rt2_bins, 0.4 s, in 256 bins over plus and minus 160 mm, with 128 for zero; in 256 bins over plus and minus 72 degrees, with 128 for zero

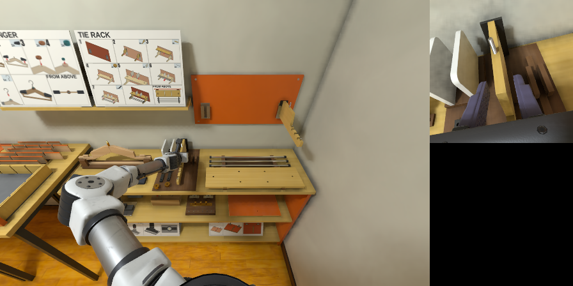R 947 191 86, 82 0 -57, 0 -100 -1, 34. Base. Head 0 39. Camera 256 0 731, 78 0 -63, 0 -100 0

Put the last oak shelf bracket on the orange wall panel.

0 150 128 113 128 128 128 190 128 128 128 128 128
